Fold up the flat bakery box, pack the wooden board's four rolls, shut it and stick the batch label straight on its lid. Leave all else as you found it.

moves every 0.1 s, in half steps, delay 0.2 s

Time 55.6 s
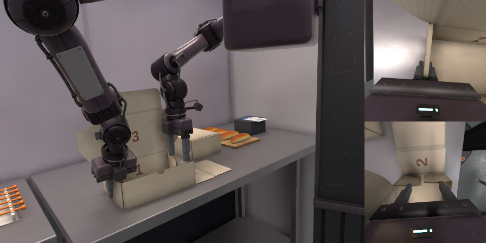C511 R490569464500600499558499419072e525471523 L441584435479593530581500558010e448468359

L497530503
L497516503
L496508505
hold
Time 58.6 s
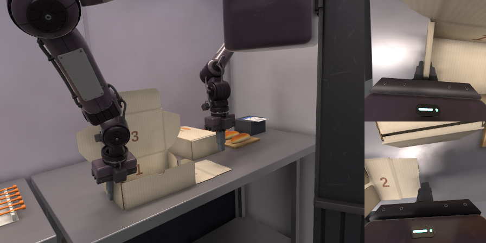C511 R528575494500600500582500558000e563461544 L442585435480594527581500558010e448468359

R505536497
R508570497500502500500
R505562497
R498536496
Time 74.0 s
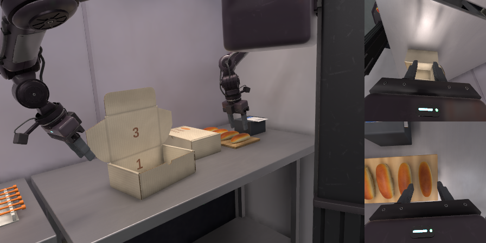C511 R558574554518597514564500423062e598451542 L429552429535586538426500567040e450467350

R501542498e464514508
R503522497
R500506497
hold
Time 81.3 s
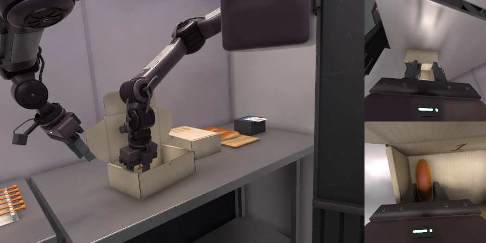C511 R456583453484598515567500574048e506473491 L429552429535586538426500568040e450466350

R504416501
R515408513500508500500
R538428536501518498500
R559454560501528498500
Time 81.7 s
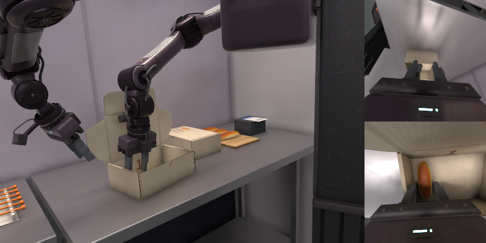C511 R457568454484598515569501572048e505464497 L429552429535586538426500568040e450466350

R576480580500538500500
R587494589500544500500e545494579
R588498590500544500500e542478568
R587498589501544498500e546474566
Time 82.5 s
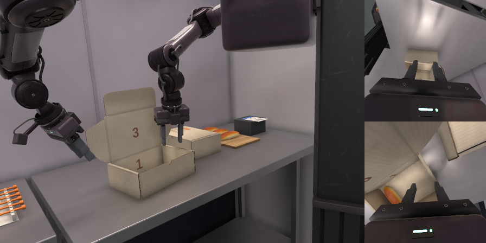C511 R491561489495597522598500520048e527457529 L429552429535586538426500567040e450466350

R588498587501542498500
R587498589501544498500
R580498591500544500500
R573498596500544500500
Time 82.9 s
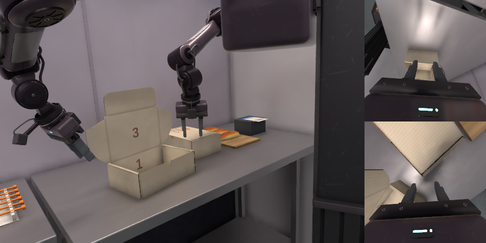C511 R508561505502597522600500491048e548455541 L429552429535586538426500568040e450466350

R569498600500544500500
R564500603500544500500
R561500604501542498500
R558500604501542498500
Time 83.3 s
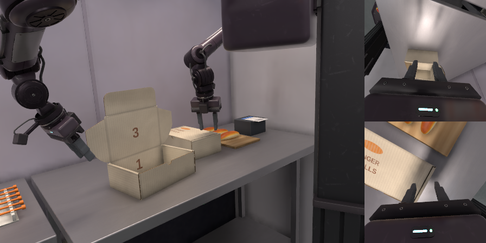C511 R524561527509598520591500458048e573452546 L429552429535586538426500568040e450466350

R558500604500544500500
R560500602500544500500
R558500601500542500500
R550518589500538500500
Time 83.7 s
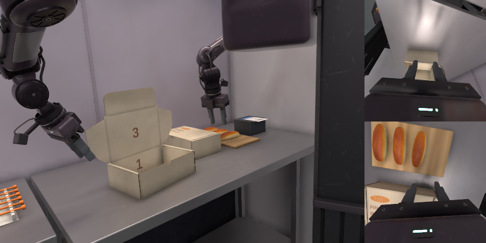C511 R537561550516597516572500431048e588450545 L429552429535586538426500568040e450466350

R537550567501530498500e478508504
R523552541503518500500
R507524517
hold
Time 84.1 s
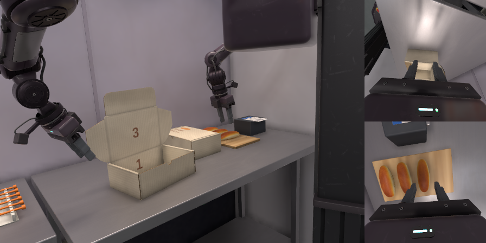C511 R547568568520597511552499415048e587452545 L429552430535586538426500568040e450466350

hold
hold
hold
hold
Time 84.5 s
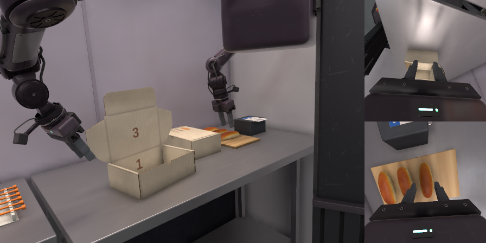C511 R547570569519597512551500414048e587452545 L429552429535586538426500568040e450466350

R497500497
hold
hold
hold
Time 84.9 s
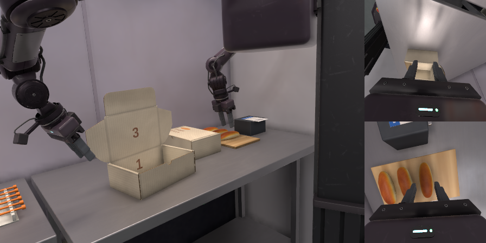C511 R547570569519597512551500414048e586452545 L429552430535586538426500568040e450466350

R500526494500496500514
R497552492500492500500
R500554494500492500500
R500542497
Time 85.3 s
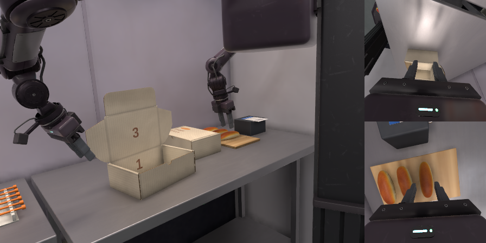C511 R547574568519597512553500415048e583454545 L429552429535586538426500568040e450466350

R503522497
hold
hold
R501498498
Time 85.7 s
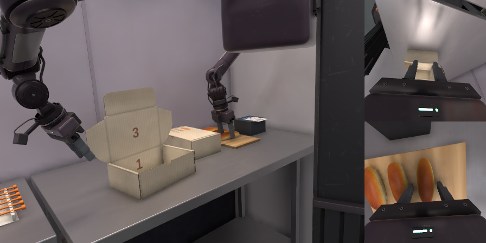C511 R546582568519597512555500416062e580457545 L429552430535586538426500568040e450466350

hold
hold
hold
hold
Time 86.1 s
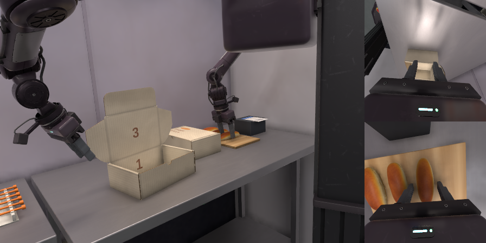C511 R546582568519597512555500416062e580457545 L429552430535586538426500568040e450466350

hold
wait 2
R501496498
hold
R503498497
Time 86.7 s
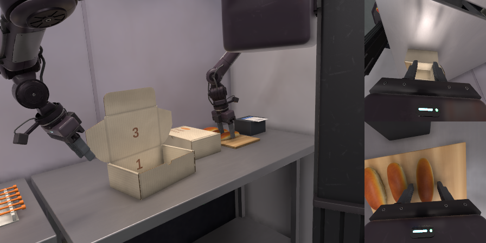C511 R546582568519597512555500416062e580457545 L429552430535586538426500568040e450466350

hold
hold
R501498498500500500477
hold
hold
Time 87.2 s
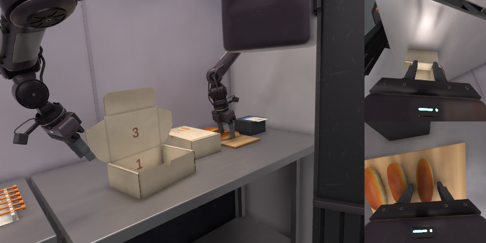C511 R547582568519597512555500416062e580457545 L429552430535586538426500568040e450466350

hold
hold
R501498498500500500497
hold
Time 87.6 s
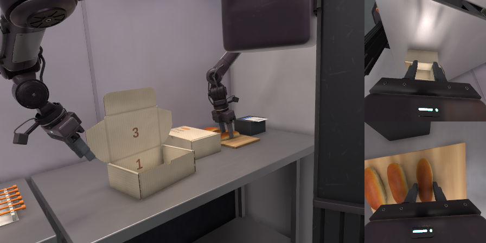C511 R547582568519597512555500416039e580457545 L429552430535586538426500568040e450466350

hold
R501492498
R501456498
R500418497
R499402492500498500503
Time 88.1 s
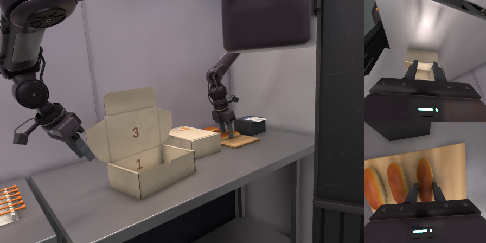C511 R547580568519597512555500416037e583455545 L429552430535586538426500568040e450466350

R494406479500492500500
R477428451500478500500e514476499
R458454421500466497500e488486505
R447478403500458497497e464500508
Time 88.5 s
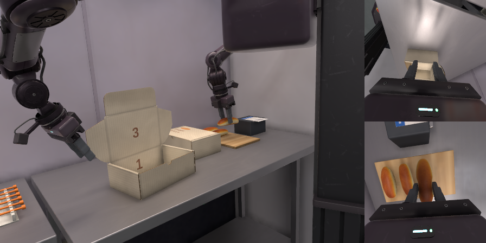C511 R545561565517598513559501419040e592449544 L429552429535586538426500568040e450466350

R444494393500454500500e451506508
R446498392500452500508e438504510
R446500392500452500500
R444500393500454500500
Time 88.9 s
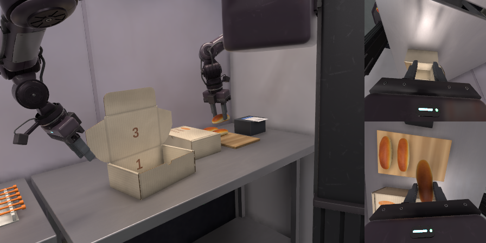C511 R533557544513597519582500442040e583449546 L429552430535586538426500568040e450466350

R443500395500454500500
R438500398499452502500
R434502400497452500500e388512477
R427504404498454499500
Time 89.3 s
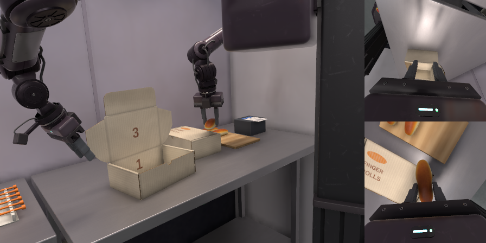C511 R518557518504597522598500480038e563453545 L429552429535586538426500568040e450466350

R422504410500454500500
R419506411500452500500
R417506412499452502500
R417506412499454502500e412508439
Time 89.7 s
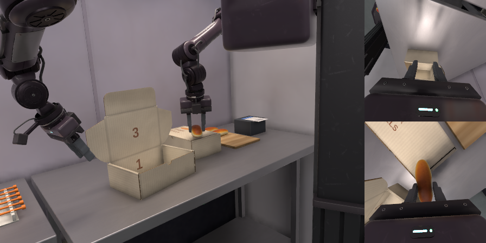C511 R503558501498597522599499512038e538456537 L429552429535586538426500568040e450466350

R417504412499454502500
R418504415500452500500
R418506415499452502500
R419506413499454502500
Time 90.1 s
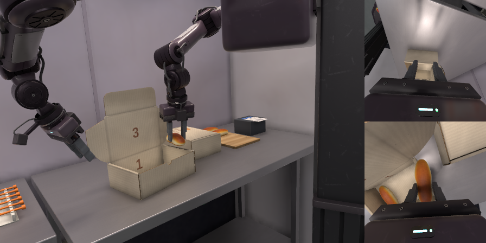C511 R483560481490598520589499546038e520458523 L429552429535586538426500568040e450466349

R425504419500458503500
R455502451500474503500
R488500484499490502500e489494482
R503498503e498494499
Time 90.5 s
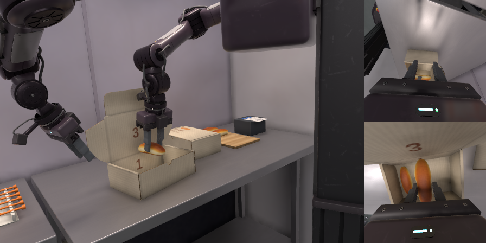C511 R466561463484597516569500572038e510459509 L428552429535586538426500568040e450466350

hold
hold
hold
R501534498
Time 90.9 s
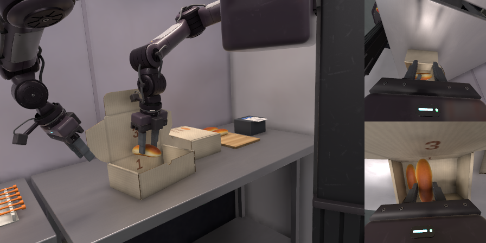C511 R465561463483598515567500574038e510459509 L429552429535586538426500568040e450466350

R504570498
R504578501
R502570501
R503560500
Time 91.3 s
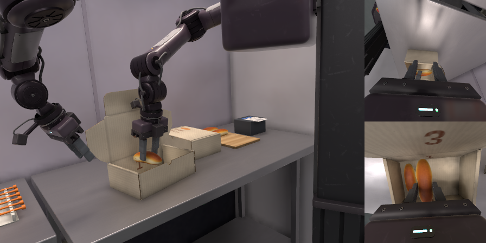C511 R465571463484598515568500574038e510465506 L429552429535586538426500567040e450466350

R504546498
R500526497
R495508493
hold
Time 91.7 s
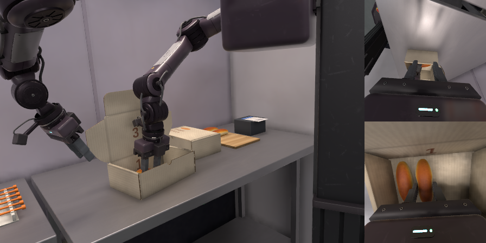C511 R465584462484598515568500574038e510472502 L429552429535586538426500568040e450466350

R500498497500502500500
hold
R503498500500500500500
R504498501
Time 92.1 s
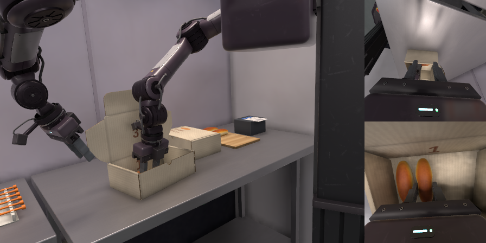C511 R464584461484598515568500573038e510472501 L429552429535586538426500568040e450466350

hold
R505498504
hold
hold
R504498501
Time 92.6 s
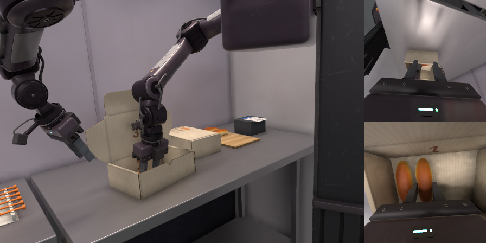C511 R464584462484598515568500573038e510472501 L429552429535586538426500568040e450466350

hold
hold
R502498501500500500510
hold
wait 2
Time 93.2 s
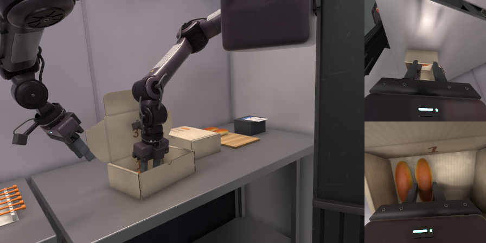C511 R464584462484598515568500573038e510472502 L429552429535586538426500568040e450466350

hold
hold
R504490501
R504474501
R503446503e492466512
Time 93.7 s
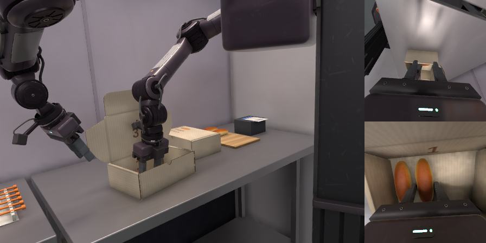C511 R465584462484598515568500573048e510472502 L429552429535586538426500568040e450466350

R503416500
R514412512500506500500
R535428533500516500500
R558452558500526500500
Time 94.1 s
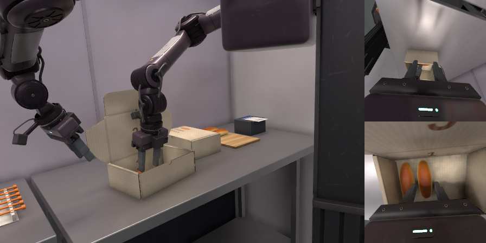C511 R465568463484597515569500572048e510463507 L429552429535586538426500568040e450466350

R575478576500536500500
R584494586500542500500
R588498587501542498500e560494565
R587498586501542498500e565492562
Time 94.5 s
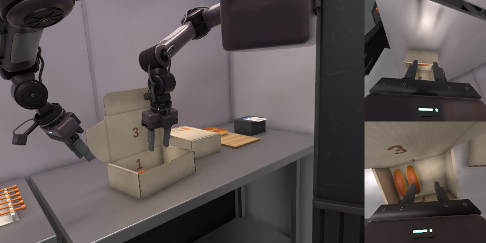C511 R480561478488597519585501553048e520459522 L429552429535586538426500568040e450466350

R587498586500542500500e575490560
R587498586500542500500
R588498585500542500500
R584498586501542498500
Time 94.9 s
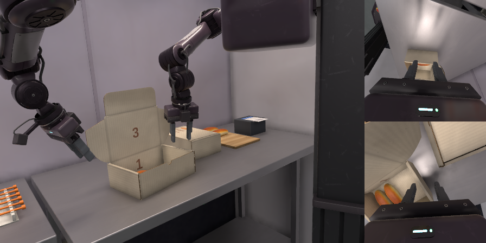C511 R497561494494597521596500527048e537457536 L429552429535586538426500568040e450466350

R580498591501542498500
R568498596500542500500e598480530
R555500604500542500500e591478521
R544500608500542500500
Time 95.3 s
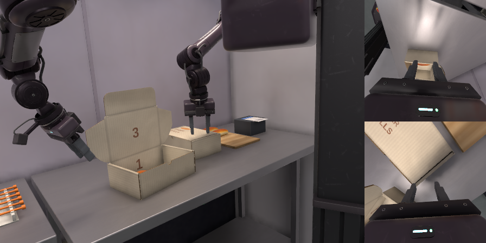C511 R514561514501597523600500494048e560454545 L429552429535586538426500568040e450466350

R539500611500542500500
R533498611500542500500
R533498611501542498500
R532500610501540498500
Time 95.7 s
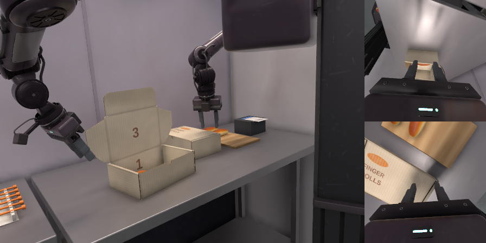C511 R524561538508598521593500463048e577451546 L429552429535586538426500568040e450466350

R533500611500540500500e508494499
R532500610500542500500
R530498611502542501500
R528516596502536501500
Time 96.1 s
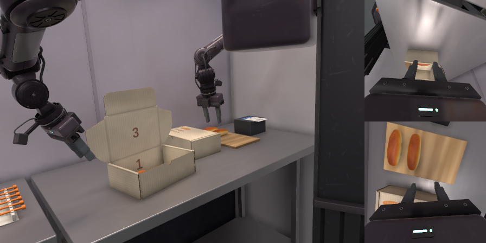C511 R532561566516598516574499432048e581450546 L429552430535586538426500568040e450466350

R523550571500528500500
R514554542501516498500
R505526515503506500500
hold
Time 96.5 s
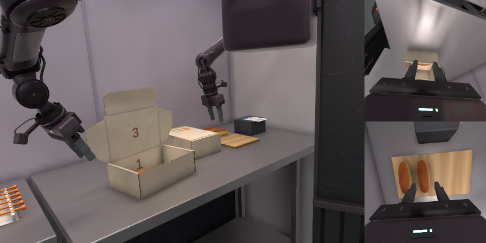C511 R537568582519598512558499419048e575455546 L429552430535586538426500568040e450466350

hold
hold
hold
R498500499
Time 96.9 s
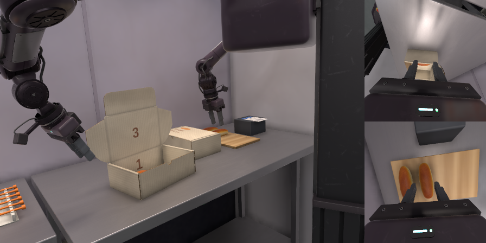C511 R537570583518597513557500418048e575455546 L429552429535586538426500568040e450466349

R495500496
hold
hold
hold
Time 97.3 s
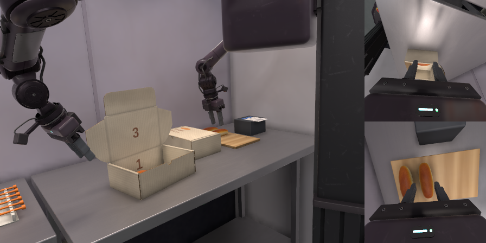C511 R536570583518597513557500418048e574455546 L429552430535586538426500568040e450466350

hold
R504526495500492500514
R507552495500486500500
R507556495500490500500
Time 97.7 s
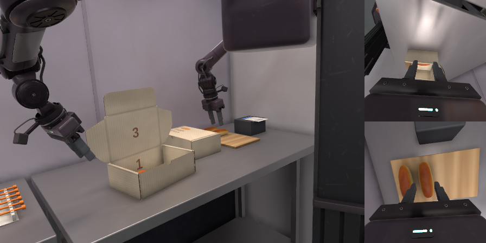C511 R536571583518597513558500418048e574456546 L429552429535586538426500568040e450466350

R503542497500496500500
R501522496
hold
hold
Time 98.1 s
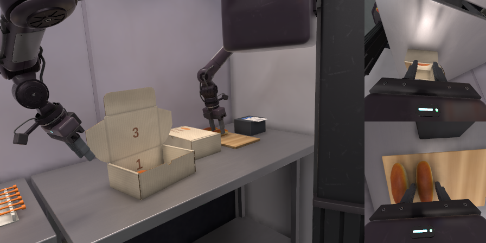C511 R537582582518597514563499422062e570461545 L429552430535586538426500568040e450466350

R501496498
hold
hold
hold
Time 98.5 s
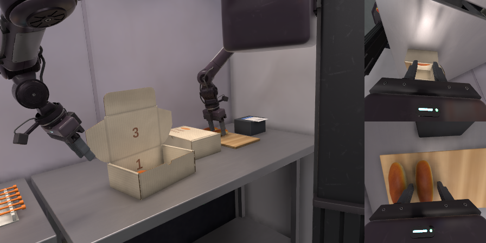C511 R537582582518597514563500422062e570461545 L429552429535586538426500568040e450466350

R501498498500500500477
hold
hold
hold
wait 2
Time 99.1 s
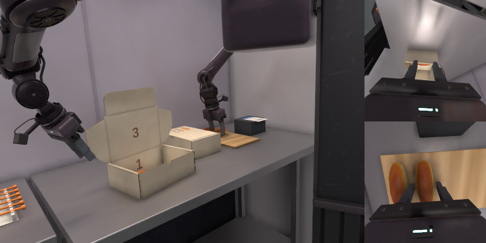C511 R537582582518597514563499422040e570461545 L429552430535586538426500568040e450466350

R500476497e502484501
R500436497e518462507
R501408496
R502402489500498500500
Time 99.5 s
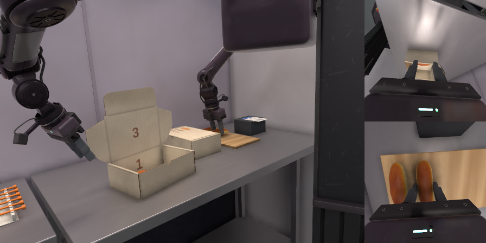C511 R537579582518597514563500422039e572457546 L429552430535586538426500568040e450466350

R495414466500488500500
R483440432500472500500
R472468404500462500500
R468486390501458498500
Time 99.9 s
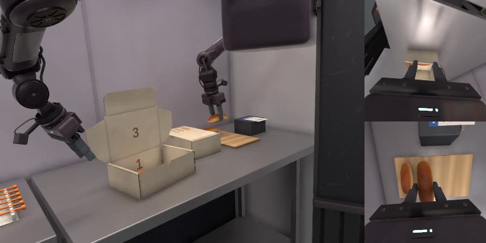C511 R535558575515598516571500429039e583449546 L429552430535586538426500568040e450466350

R467496386500456500500
R468500385498456499500e472500505
R469500386498456499500e456498504
R469500386500456500500
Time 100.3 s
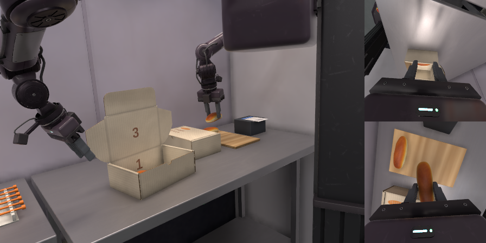C511 R528557554511597520588500452039e582449546 L429552429535586538426500568040e450466350

R468500385500456500500
R467500386500456500500
R458500389499454502500e413508493
R449502392499454502500
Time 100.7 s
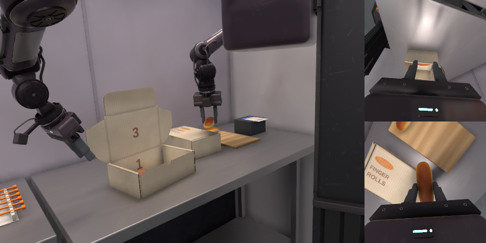C511 R521557529504597523599500485039e570451546 L429552429535586538426500568040e450466350

R438504401500456500500
R427506407498456499500
R420506412498454499500
R419506413500456500500
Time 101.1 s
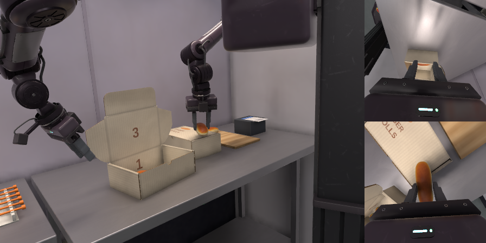C511 R508558506496597522598500519039e547454541 L429552429535586538426500568040e450466350

R419508413499456502500e410510442
R418508415499456502500e416506438
R419506416499456502500e426506436
R419506413499456502500
